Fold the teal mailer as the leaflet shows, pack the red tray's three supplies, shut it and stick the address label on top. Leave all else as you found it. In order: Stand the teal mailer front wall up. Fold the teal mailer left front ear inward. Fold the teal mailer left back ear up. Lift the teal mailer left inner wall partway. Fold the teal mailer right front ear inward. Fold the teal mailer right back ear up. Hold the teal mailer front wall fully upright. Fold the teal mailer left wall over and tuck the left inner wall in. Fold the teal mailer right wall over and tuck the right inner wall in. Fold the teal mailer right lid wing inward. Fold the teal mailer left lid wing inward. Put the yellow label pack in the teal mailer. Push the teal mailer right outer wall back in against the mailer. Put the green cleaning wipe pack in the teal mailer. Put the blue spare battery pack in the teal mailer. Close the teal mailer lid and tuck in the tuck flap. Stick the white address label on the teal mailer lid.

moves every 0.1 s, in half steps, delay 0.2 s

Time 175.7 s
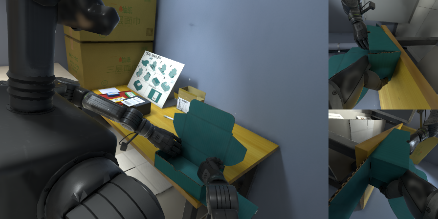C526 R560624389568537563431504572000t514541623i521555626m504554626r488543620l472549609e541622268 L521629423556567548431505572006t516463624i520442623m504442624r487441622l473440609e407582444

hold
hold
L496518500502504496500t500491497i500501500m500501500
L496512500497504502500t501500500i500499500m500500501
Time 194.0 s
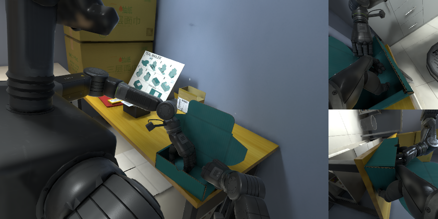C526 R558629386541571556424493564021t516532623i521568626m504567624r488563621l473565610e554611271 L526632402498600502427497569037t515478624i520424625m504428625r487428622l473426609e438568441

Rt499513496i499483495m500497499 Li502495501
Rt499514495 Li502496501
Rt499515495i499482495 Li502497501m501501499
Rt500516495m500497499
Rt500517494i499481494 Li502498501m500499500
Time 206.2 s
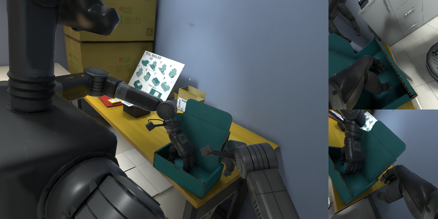C526 R560605377506595530518469593032t515523625i521570626m504570626r488571621l473573609e562597269 L526631402498600502428497569036t515478624i521426626m505429626r487428622l473426609e438568441

R428492468484486501500 L494438499
R417506500482486502500 L500396500i500500501e499438503
R419510537482484502500 L494386501502500499500i500509499e492434503
R434516565482484502500 L477410517497498495500i500510499
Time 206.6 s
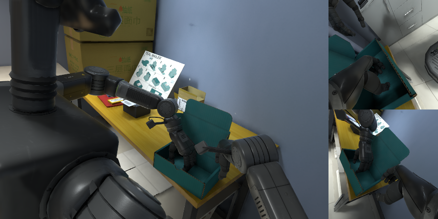C526 R551602370503598521510479597041t515518625i521575626m504575626r488575621l473577609e564592267 L526627402496600503428495569041t515478624i521417626m504428625r487428622l473426609e438566442

R452522577483486499500 L455438538491498489500i500507499
R471532582483486499500 L433466559485496484500
R486538580484486501500 L418484568480496479500
R497550559488490500500 L412494574479496478500e372542514
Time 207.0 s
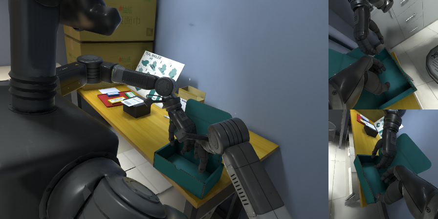C526 R537605380501600509499491600041t515518625i521575626m504575626r488576621l473577609e565598290 L522608405500600501427499568036t515478624i521427626m504428625r487428622l473426609e431557444

R500560533496494500500 L410496575479496478500e372538503
R500572512 L412494574479496478500e379538491
R501576502500500500500 L416494569480496479500e393532484
R501574497 L444496547487496487500e435522487
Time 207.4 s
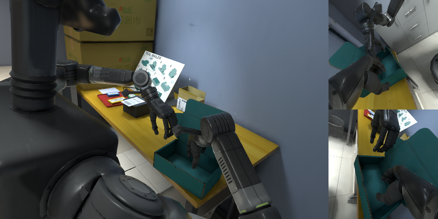C526 R536617393500600500491500600041t515518625i521575626m504575626r488576621l473577609e562603302 L503606422518597485427523564035t515478624i521428626m504428625r487428622l473426609e398567447

R501570497 L477500519494498494500e475508494
R502554499 Le500502500
R501538497
R500530496t500501500
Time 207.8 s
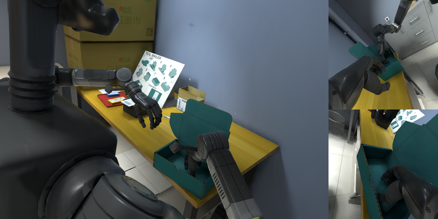C526 R536630393500600500491500600041t515518625i521575626m504575626r488576621l473577609e559607298 L493605430527594478428534560035t515478624i521428626m504428625r487428622l473426609e389569445

Rm500501500
Rt500502500m501502500
Ri500501500
Rt500503500
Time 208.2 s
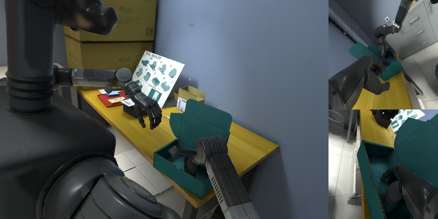C526 R536632394500600501491500600042t515517624i521574625m504574625r488576621l473577609e559608298 L493605430527594478428534560035t515478624i521428626m504428625r487428622l473426609e390569445

Ri500502500
Rt500502500
Rt501506500i500498500m500499500 L504498500
Rt501510499i500496500m500498500
Rt501514498i500494499m500497499 L504498500
hold
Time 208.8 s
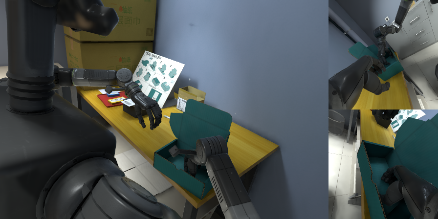C526 R536632394500600500491500600043t515517624i521574625m504575625r488576621l473577609e559608298 L494605429527594478428534560035t515478624i521428626m504428625r487428622l473426609e390570445

Rt501513499i500494500m500498500
Rt501511499i500496500
Rt501508500i500499501m500501501
R501528497t501507500 Le503520498
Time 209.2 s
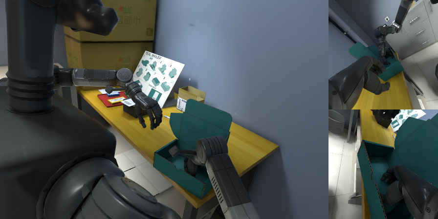C526 R536632394500600500491500600039t515518624i521572625m504572624r488576621l473577609e559608298 L494605429527594478428534560035t515478624i521428626m504428625r487428622l473426609e390569445

Rt501506500i500501500m500502500 Le504536495
Rt501505500i500502500 Le506542494
Rt500504500 L503500501e508538495
Ri500502501m500501501 Le508538495
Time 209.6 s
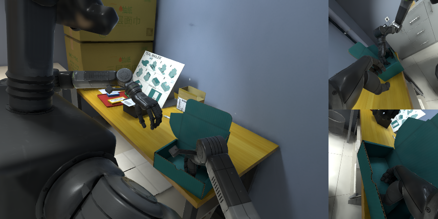C526 R536632394500600500491500600039t515518624i521571625m504573625r488576621l473577609e559608298 L494605429527594478428534560035t515478624i521428626m504428625r487428622l473426609e391573444

Rt500503500 Le508536495
hold
hold
hold
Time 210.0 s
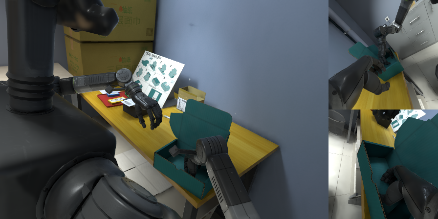C526 R536632394500600500491500600039t515517624i521571625m504573625r488576621l473577609e559608299 L494605429527594478428534560035t515478624i521428626m504428625r487428622l473426609e392581443

Ri500504500 L520504532491496489500
Rt500503500m500502500 L539508565483490480500
Ri500503501 L548512583479488473500
L550510580480490472500
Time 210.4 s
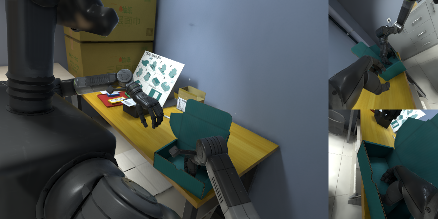C526 R536632394500600500491500600040t515518624i521572625m504573625r488576621l473577609e559608298 L496605433532592475429540557035t515478624i521428626m504428625r487428622l473426609e393583443

Rt501505501i500502501 L553510569482494476500
Rt501507500i500502500 L555508553486500481500
L552506522490506488500
Rt501506500 L547504492496510493500e557500497
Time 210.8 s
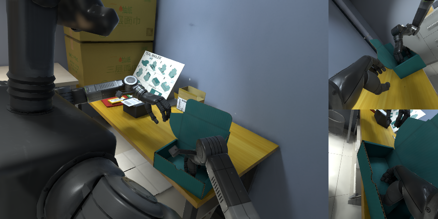C526 R536632394500600500491500600040t515517624i521571625m504574625r488576621l473577609e559608298 L507607448549580465435560547035t515478624i521428626m504428625r487428622l473426609e402591442

Ri500501501 L541500472501508497500
Rt500507500m500499501 L534498464
L506500465501496502500
L480498468503486505500
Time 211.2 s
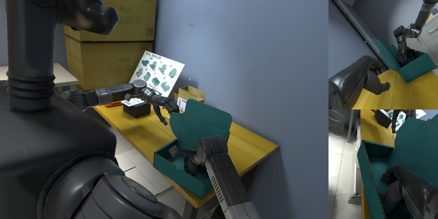C526 R536632394500600500491500600040t515517624i521571625m504574625r488576621l473577609e559608299 L516607446550577460440564548035t515478624i521428626m504428625r487428622l473426609e415592441

Rt500506500 L463496464506478510500
Rt500505500i500502500 L464492454509474514500
Rt500504500i500503500m500501500 L476494454507476512500e429472504
L489496460505480511500
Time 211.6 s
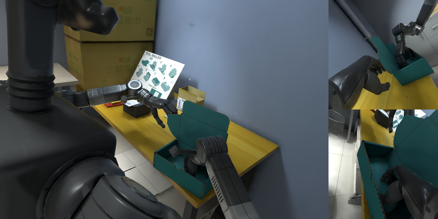C526 R536632394500600500491500600040t515517624i521571625m504574625r488576621l473577609e559608298 L512607439550580468432559543035t515478624i521428626m504428625r487428622l473426609e405593441

L497498464505484511500
Rt500505500 L499498465505484511500
Rt500506500i500501501m500500501 L505498466505484511500
L509496469505484511500i501497500
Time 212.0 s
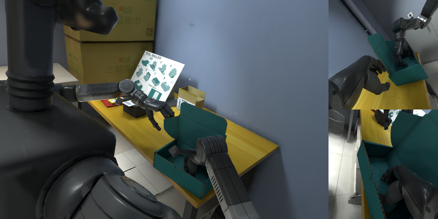C526 R536632394500600500491500600041t515517624i521571624m504574625r488576621l473577609e559608299 L509607432547586479422552535034t515478624i520430625m504428625r487428622l473426609e394587441

L512496471505484511500
L512498471503484512500i501496500
Rt500505500i500503500 L516496473503484512500
Rt500504500 L520496476503482512500
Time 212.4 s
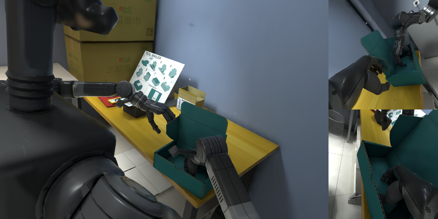C526 R536632394500600500491500600040t515517624i521571625m504574625r488576621l473577609e559608298 L510606425542590488414544525035t515478624i521429625m504428625r487428622l473426609e393580443

L521496477504480510500
L524498478504480510500m501499500
L528498480502482511500i500501500
L531496485502482511500
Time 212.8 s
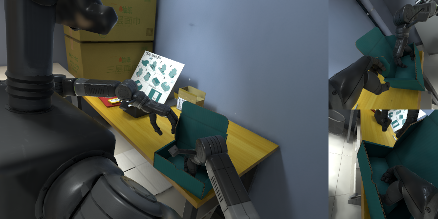C526 R536632394501600500491500600041t515517624i521572624m504574625r488576621l473577609e559608298 L512605421538592493409538515035t515478624i521426625m503430625r487428622l473426609e396578445

L530494491502480511500m501497500
Rt501505500i500501501 L531494493503478508500i500501500
L536498494501474506500m501497501e555502501
L542502495500466504500m500498501e564508497
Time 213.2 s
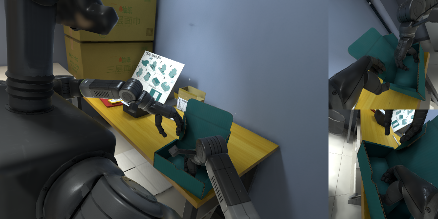C526 R536632394500600500491500600041t515517624i521572625m504574625r488576621l473577609e559608298 L517605419532595499405532502035t515478624i521427625m504429625r487428622l473426609e404579445

L542502499501460502500e567512493
Rt500504500i500502500 L540500503501460502500
L533500508501460502500r501498500
Rt500503500 L527502509501460502500
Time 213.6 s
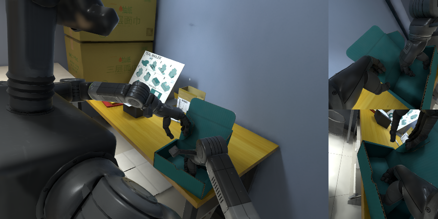C526 R536632394500600501491500600041t515517624i521572625m504574625r488576621l473577609e559608298 L524605418530595506407531480036t515478624i521428625m504428626r487429622l473426609e416580445

L518502505503462501500r500497499
Rt500504500 L510500501501468502500
Rt500505500i500501500 L504500500500482500500m499499500r500498500
L498500501
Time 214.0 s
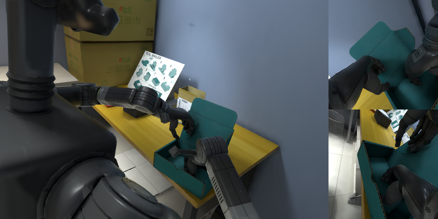C526 R536632394500600500491500600041t515517624i521573625m504575625r488576621l473577609e559608298 L528605418528595514416531456035t515478624i521428625m505428626r488428621l473426609e427583442

Rt500506500i500500501 L478502491r500500501
L453500482r499501500
L437500490501508502500
L434498508501516502500r500501500e419488518
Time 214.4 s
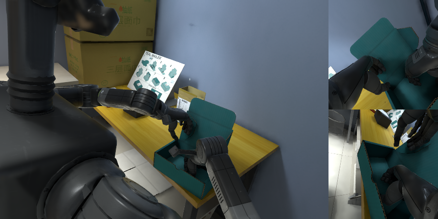C526 R536632394500600501491499600041t515517624i521572625m504574625r488576621l473577609e559608298 L524605416527595516418531452035t515478624i521428625m504428625r488427622l473426609e427584442

Rt500505500i500501500 L438500525498522501500e399482516
Rt500504500 L444498531498524501500
Rt500503500 L464500522498518501500m500501500
Ri500502500
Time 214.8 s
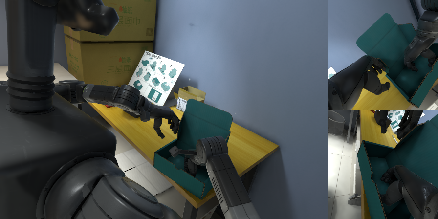C526 R536632394500600501491499600041t515517624i521572625m504574625r488576621l473577609e559608298 L512604419528595513413531462036t515478624i521428625m504427625r488428622l473426609e414582444

hold
hold
Rt500504500i500501500
Rt500505500
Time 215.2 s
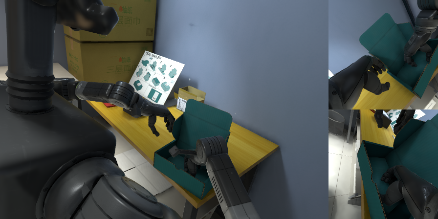C526 R536632394500600500491500600041t515517624i521572625m504574625r488576621l473577609e559608298 L509604420529595511411531467035t515478624i521428625m504428625r488428622l473426609e405581445

hold
Rt500506500 L502502503
Ri500500501m500499500
Rt500507500
hold
Rt500506500
Rt500505500i500501500m500501500
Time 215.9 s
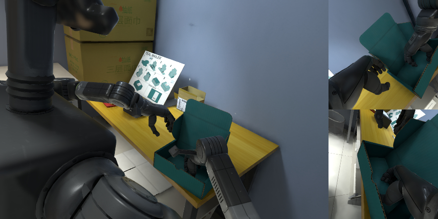C526 R536632394500600500491500600040t515518624i521572625m504574625r488576621l473577609e559608298 L509604421529595511411531467035t515478624i521428625m504428625r488428622l473426609e405581445

R500518496t500503500 L512496511500496500500t500506500i500494500m500494500r500494500l500494500
R500496496 L534486531498488501500t500511500i500488500m500489500r500488500l500490500
R501474497i500501500 L552478545497484499500t500516500i500484500m500484500r500486500l500485499
R501452497 L555474550497482499500i499486500r500489500l500490499
R499430498t500498500i500501500m500501500 L534472550496478500500
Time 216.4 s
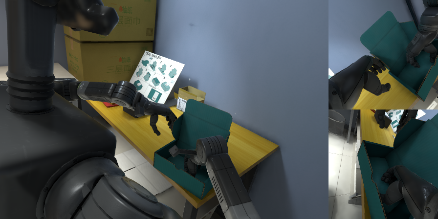C526 R536631393500600499491501600039t515520624i521574625m504574625r488576621l473577609e559607299 L514603425528595512413530462051t515486624i521420625m504420626r488419622l473417610e410580445

R498408497 L499470550496470500500i500499500l500498500e512480504
R498404482 L466474559494464499500l500499500e484480505
R498418456 L445482570494462499500
R503434430 L435484576494462501500
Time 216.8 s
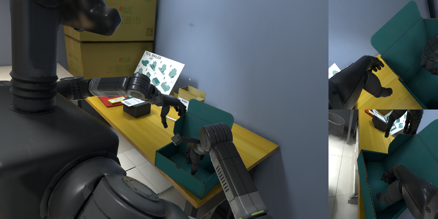C526 R536619393500600500492500600041t515519624i521574625m504575625r488576621l473577609e562603302 L519598434526596513419529449070t515495624i521409625m504411626r488411622l473409609e415578445

R514450413 L427486576494462501500
R528466409 L424486574494462501500
R544482409 L420486572494462501500e445484499
R550490426499502506500 L417486567494462501500e444482497
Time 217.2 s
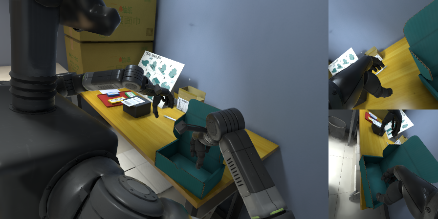C526 R537605381500600500491500600041t515518624i521574625m504575625r488576621l473577609e566596295 L506595450522596515436526428070t515496624i521411625m504411625r488411622l473409609e406576446

R550494452501508513500 L415484563496462500500e445484495
R548498479502514522500 L408486560494462501500e445486492
R544500498502518529500 L405488555494462501500e444486490
R540500508501520532500 L404490551494462501500e445486487
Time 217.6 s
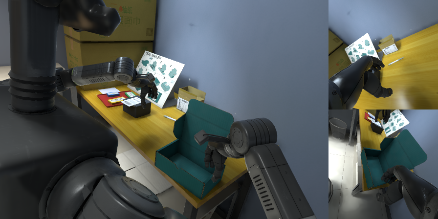C526 R547602366496600501494499600041t515518624i521574625m504575625r488576621l473577609e567591276 L489592464518597516458522412070t515496624i521411625m504411625r488411622l473409609e394572445

R540500511503520531500 L403490545494462501500
R540500511503520531500 L401492538494462501500
R540502511503520531500 L401494531494464501500
R540500511503520531500 L404496527494464501500
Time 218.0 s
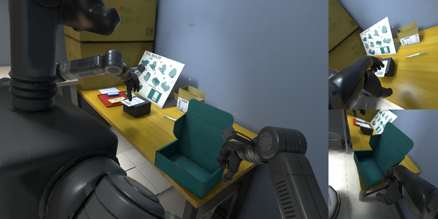C526 R555602367475597505508497600041t515518624i521574625m504575625r488576621l473577609e565592272 L469590475513598515483517403070t515496624i521411625m504411625r488411622l473409609e382569443

R540502511503520531500 L403498523494462501500
R540502511502520529500 L402500517494462501500
R540502511504520528500 L403500511494462501500
R537502510505520530500 L407498506494462501500
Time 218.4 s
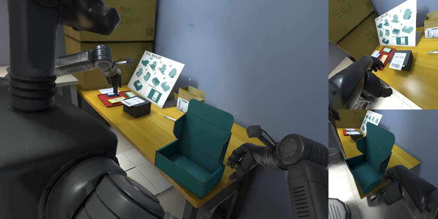C526 R562602370455589511522499598041t515518624i521574625m504575625r488576621l473577609e564594272 L449589481509599514509513401070t515496624i521411625m504411625r488411622l473409609e372567438

R539502509503522531500 L411498501493462500500
R532502506503516524500 L414500502493462500500
R515500502500508512500 L416500510494462501500
R503498501499502503500 L422500523494462501500
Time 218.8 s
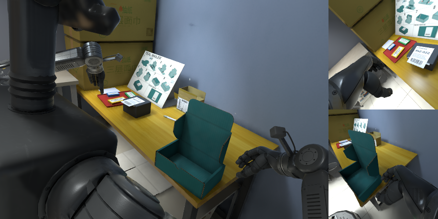C526 R571602373438575522538504593041t515518624i521574625m504575625r488576621l473577609e564597274 L428590483505599511539508408070t515496624i521411625m504411625r488411622l473409609e361564432

L427500539494464501500
L430500551494464501500
R499500498 L429498556494462501500
L433498554494462501500
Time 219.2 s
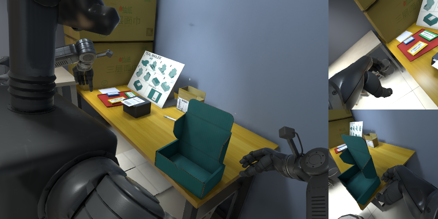C526 R572602374436573523539505592041t515518624i521574625m504575625r488576621l473577609e564597274 L414590487503600507559504419070t515496624i521411625m504411625r488411622l473409609e358563430

L431498553494464501500e518496514
L433498554494464501500
L431498555496462500500
L447500543497470502500
